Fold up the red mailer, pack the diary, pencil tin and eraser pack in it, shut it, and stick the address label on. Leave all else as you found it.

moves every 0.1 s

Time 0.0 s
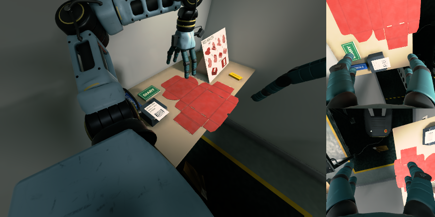C550 R557533277499600500448500585112t519434631i519566631m481566631r481434631e572495204 L516557360500600500553500415112t519566631i519434631m481434631r481566631e445519339 E558550

R500500498 L500499498
E493500
E475501
L499499499 E448501
E418502
E388502
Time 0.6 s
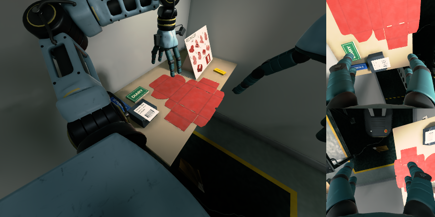C550 R548533286499600500434500575112t519434631i519566631m481566631r481434631e575495217 L494557362500600500566500425112t519566631i519434631m481434631r481566631e427519328 E549550

E364503
E345503
R500499498 E334503
E329504
E333504
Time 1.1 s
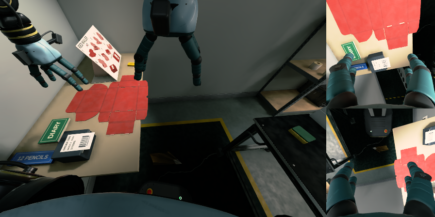C551 R501532305500600499401500515112t519434631i519566631m481566631r481434631e566495270 L411557328500600500599500486112t519566631i519434631m481434631r481566631e382518260 E509551

E344503
E363503
E387502
E417502
E449501
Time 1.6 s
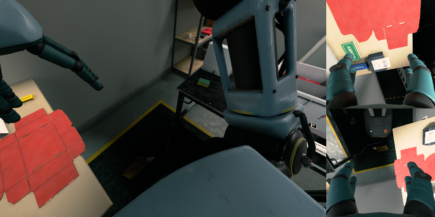C551 R448532285500600499420500440112t519434631i519566631m481566631r481434631e519495307 L369557237500600500579500561112t519566631i519434631m481434631r481566631e397518168 E463552

hold
hold
hold
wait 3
E502500
E516500
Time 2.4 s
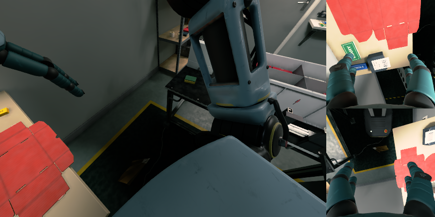C552 R443532281501600499426500433112t519434631i519566631m481566631r481434631e512495309 L369557226500600500574500567112t519566631i519434631m481434631r481566631e403518159 E458552

E544500
E579500
E608500
E622500
E618500
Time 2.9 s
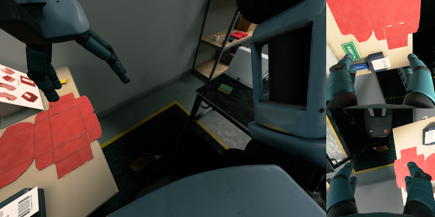C552 R466532298500600499406500466112t519434631i519566631m481566631r481434631e540495298 L376557276500600500594500534112t519566631i519434631m481434631r481566631e382518201 E480552

E596500
E561500
hold
hold
hold
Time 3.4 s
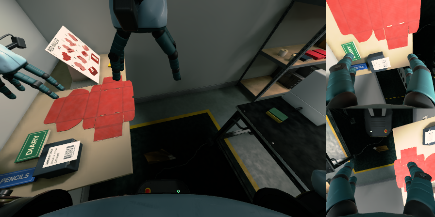C552 R490532305500600499400500500112t519434631i519566631m481566631r481434631e560495280 L398557314500600500600500501112t519566631i519434631m481434631r481566631e379518242 E500552

hold
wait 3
R501495499e499496500 L501495499e500495501
R501488499e499489500 L501488499e500488501
R501479499e499480500 L501478499e501479501
R501471498e498475500 L502470499e501472501
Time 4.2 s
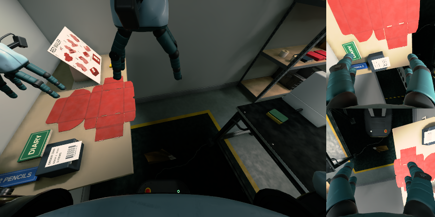C552 R490531305500600499400500500112t519434631i519566631m481566631r481434631e560495280 L398557315500600500600500500112t519566631i519434631m481434631r481566631e379518242 E500552

R501467498e498472500 L502466498e502469501
R501467498e498472500 L502466498e501469501
R501470499e499472501 L501469499e501471500
R501470499e499472501 L501470499e500471501
R501471499e499472501 L501471499e500471501
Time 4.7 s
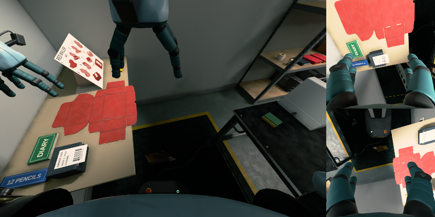C552 R490530305500600499400500500112t519434631i519566631m481566631r481434631e559495280 L398555315500600500600500500112t519566631i519434631m481434631r481566631e379517243 E500552

R502471499e500471500 L501471499e500471500
R502476499e501472501 L501475498e499473500
R502483499e501478501 L501483498e499480500
hold
hold
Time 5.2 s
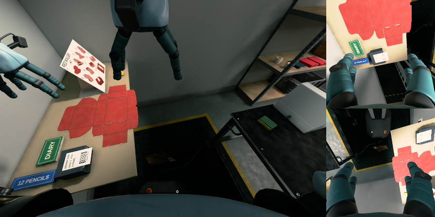C552 R490532305500600499400500500112t519434631i519566631m481566631r481434631e560495280 L398557315500600500600500500112t519566631i519434631m481434631r481566631e379518242 E500552

hold
hold
hold
hold
B501498504
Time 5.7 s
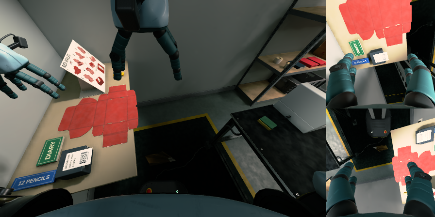C552 R490532305500600499400500500112t519434631i519566631m481566631r481434631e560495280 L398557315500600500600500500112t519566631i519434631m481434631r481566631e379518242 E500552

B503494513
B506487526
B509480540
L504498500 B512474552
B514470562
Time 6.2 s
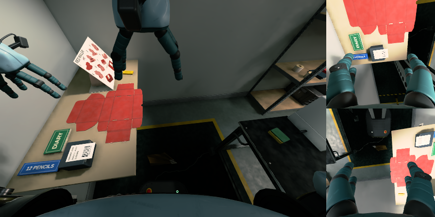C552 R491532306500600499400500500112t519434631i519566631m481566631r481434631e561495278 L399557315500600500600500500112t519566631i519434631m481434631r481566631e378518245 E500552

B516467570
B518464575
B519462578
B519462579
B519464576
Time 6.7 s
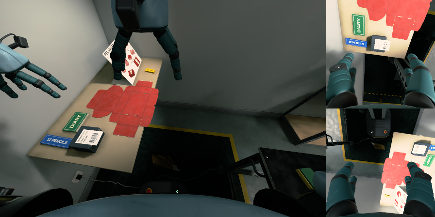C552 R490532306500600499400500500112t519434631i519566631m481566631r481434631e560495277 L398557315500600500600500500112t519566631i519434631m481434631r481566631e377518245 E500552

B518466571
B516469564
B513473556
B510479545
B507485532
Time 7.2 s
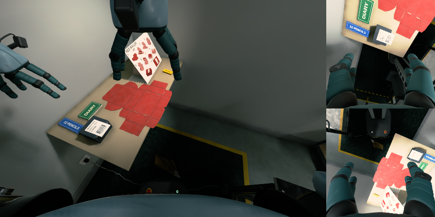C552 R490532305500600499400500500112t519434631i519566631m481566631r481434631e559495278 L398557315500600500600500500112t519566631i519434631m481434631r481566631e378518243 E500552

B504491518
hold
B500499501
B500499502
B501498504
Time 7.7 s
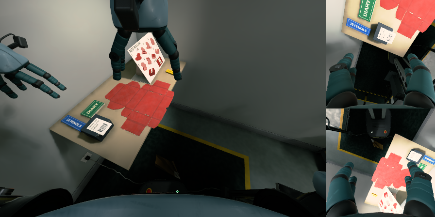C552 R490532305500600499400500500112t519434631i519566631m481566631r481434631e560495280 L398557315500600500600500500112t519566631i519434631m481434631r481566631e379518243 E500552

B501497506
B501496507
B502496509
B503495510
B503494512
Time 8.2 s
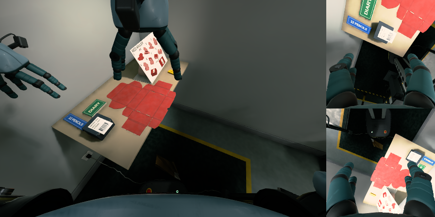C552 R490532305500600499400500500112t519434631i519566631m481566631r481434631e560495279 L398557315500600500600500500112t519566631i519434631m481434631r481566631e379518243 E500552

B502494513
B503493514
B503493515
B503492516
B503492517
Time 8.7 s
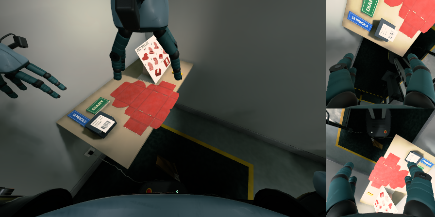C552 R490532305500600499400500500112t519434631i519566631m481566631r481434631e560495279 L398557315500600500600500500112t519566631i519434631m481434631r481566631e379518243 E500552

B504491517
B504491518
B504491518
B504491518
B504491518
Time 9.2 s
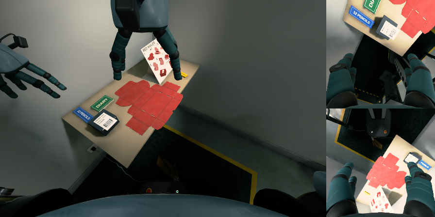C552 R490532305500600499400500500112t519434631i519566631m481566631r481434631e560495279 L398557315500600500600500500112t519566631i519434631m481434631r481566631e378518243 E500552

B504491519
B504491518
B504491518
B504492517
B504492517
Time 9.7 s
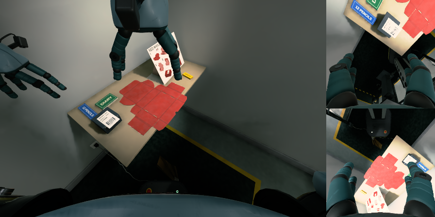C552 R490532305500600499400500500112t519434631i519566631m481566631r481434631e560495279 L398557315500600500600500500112t519566631i519434631m481434631r481566631e378518243 E500552

B503492516
B503492515
L501499498 B503493514
B503494513
B503494512
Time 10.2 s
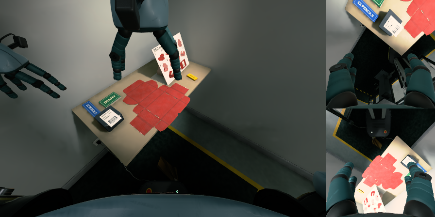C552 R490532305500600499400500500112t519434631i519566631m481566631r481434631e560495279 L398557315500600500600500500112t519566631i519434631m481434631r481566631e378518243 E500552

B502495510
B502496509
B502496508
B501497506
B501498504
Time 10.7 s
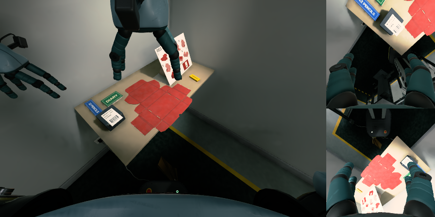C552 R490532305500600499400500500112t519434631i519566631m481566631r481434631e560495280 L398557315500600500600500500112t519566631i519434631m481434631r481566631e379518242 E500552

B501499503
hold
hold
hold
hold
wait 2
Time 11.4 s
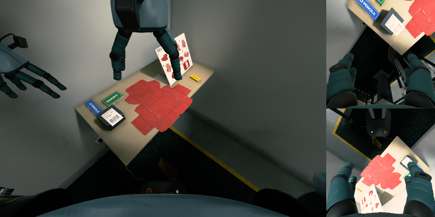C552 R490532305500600499400500500112t519434631i519566631m481566631r481434631e560495280 L398557315500600500600500500112t519566631i519434631m481434631r481566631e379518242 E500552

hold
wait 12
B500500502
B498498508
B494496518
B491494530
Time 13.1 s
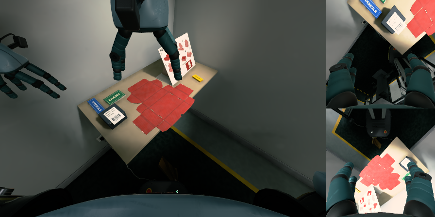C552 R490532305500600499400500500112t519434631i519566631m481566631r481434631e561494278 L398557314500600500600500500112t519566631i519434631m481434631r481566631e379518243 E500552

B488492541
B485489550
B483487559
B481485567
B479484573
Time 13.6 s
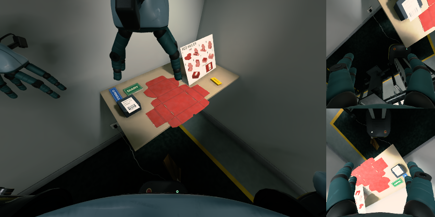C552 R490532305500600499400500500112t519434631i519566631m481566631r481434631e561495279 L398557314500600500600500500112t519566631i519434631m481434631r481566631e379518246 E500552

B478483578
B478482581
B477481583
B476481582
B477482581
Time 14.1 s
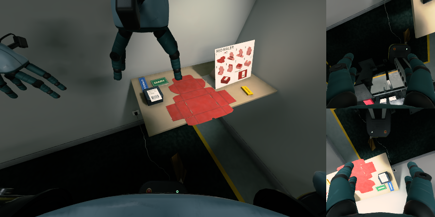C552 R490532305500600499400500500112t519434631i519566631m481566631r481434631e561495279 L398557315500600500600500500112t519566631i519434631m481434631r481566631e379518247 E500552

B478483577
B480484573
B481486566
B483487559
B486489550
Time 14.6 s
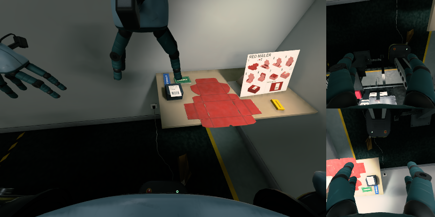C552 R490532306500600499400500500112t519434631i519566631m481566631r481434631e561495280 L398557315500600500600500500112t519566631i519434631m481434631r481566631e379518246 E500552

B489491540
B492494529
B494496518
hold
hold
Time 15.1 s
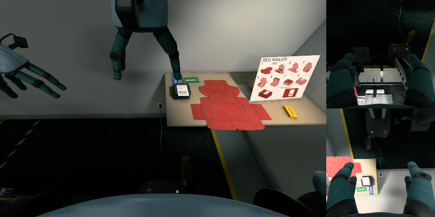C552 R490532306500600499400500500112t519434631i519566631m481566631r481434631e560495280 L398557315500600500600500500112t519566631i519434631m481434631r481566631e379518243 E500552

B501499499
B501496500
B500494500
B500493500
B500493500
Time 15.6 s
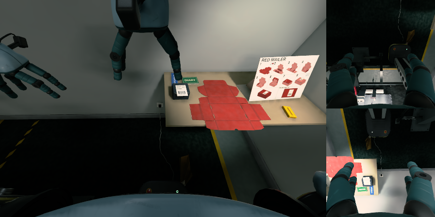C552 R490532305500600499400500500112t519434631i519566631m481566631r481434631e560495280 L398557315500600500600500500112t519566631i519434631m481434631r481566631e378518242 E500552

B500492500
B500491500
B500490500
B500489500
B500489500
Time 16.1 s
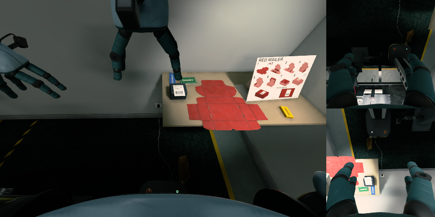C552 R490532305500600499400500500112t519434631i519566631m481566631r481434631e560495280 L398557315500600500600500500112t519566631i519434631m481434631r481566631e378518242 E500552

B500489500
B500489500
B500490500
B500490499
B500491499
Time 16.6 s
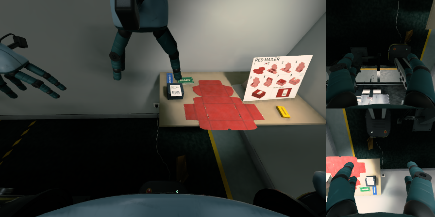C552 R490532305500600499400500500112t519434631i519566631m481566631r481434631e560495280 L398557315500600500600500500112t519566631i519434631m481434631r481566631e378518242 E500552

B500492500
B500494500
B500494500
B500496500
B500497500
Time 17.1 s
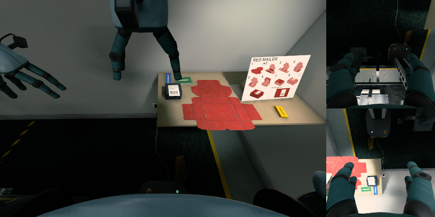C552 R490532305500600499400500500112t519434631i519566631m481566631r481434631e560495280 L398557315500600500600500500112t519566631i519434631m481434631r481566631e378518242 E500552

hold
hold
hold
hold
hold
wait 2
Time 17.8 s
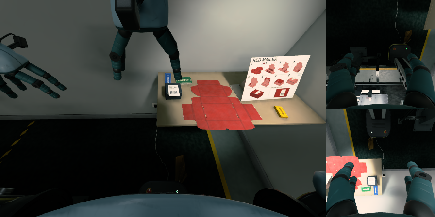C552 R490532305500600499400500500112t519434631i519566631m481566631r481434631e560495280 L398557315500600500600500500112t519566631i519434631m481434631r481566631e379518242 E500552

hold
hold
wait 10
B503503500
B510509500
B519516500
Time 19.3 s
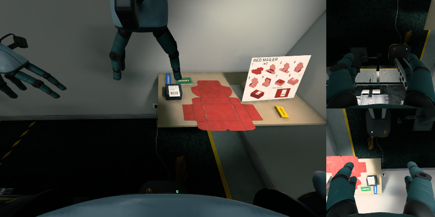C551 R490532306499600499400499500112t519434631i519566631m481566631r481434631e559495281 L398556315500600500600500500112t519566631i519434631m481434631r481566631e378518244 E500552

B526523500
B533530501
B539535501
B545539501
B549542500
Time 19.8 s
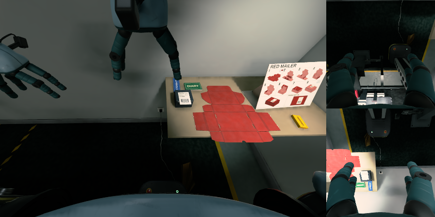C552 R490532306500600499400500500112t519434631i519566631m481566631r481434631e560495280 L398557315500600500600500500112t519566631i519434631m481434631r481566631e379518243 E500552

B551545500
B552547501
B553547501
B552546501
B549543501
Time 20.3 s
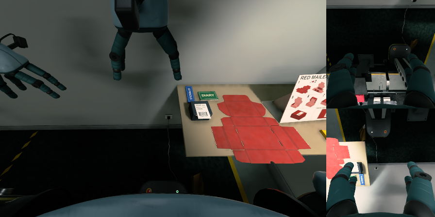C552 R490532305500600499400500500112t519434631i519566631m481566631r481434631e563495277 L398557315500600500600500500112t519566631i519434631m481434631r481566631e382518239 E500552

B545540501
B541535500
B535530500
B528524500
B520518500
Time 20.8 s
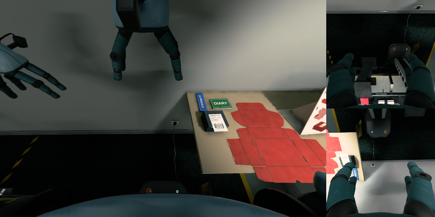C552 R491532305500600499400500500112t519434631i519566631m481566631r481434631e562494277 L399557314500600500600500500112t519566631i519434631m481434631r481566631e380518240 E500552

B512511500
B505505501
B504503506
B508505513
B515510522
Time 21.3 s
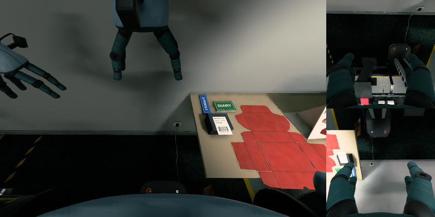C551 R490531306499600500400499500112t519434631i519566631m481566631r481434631e560495280 L398556315500600500600500500112t519566631i519434631m481434631r481566631e378518244 E500552

B521514531
B527519539
B532522547
B536526554
B540529561
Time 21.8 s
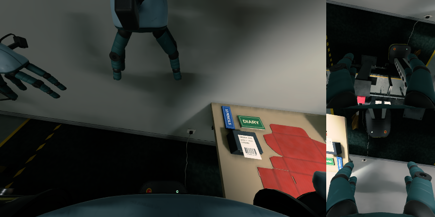C552 R490532306500600499400500500112t519434631i519566631m481566631r481434631e562495276 L398557315500600500600500500112t519566631i519434631m481434631r481566631e380518243 E500552

B544533566
B548535572
B551537576
B553539580
B554542583
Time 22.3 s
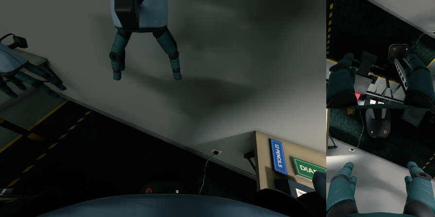C552 R490532305500600499400500500112t519434631i519566631m481566631r481434631e563495274 L398557315500600500600500500112t519566631i519434631m481434631r481566631e381518242 E500552

B555543585
B556543586
B557543586
B556543586
B555542584
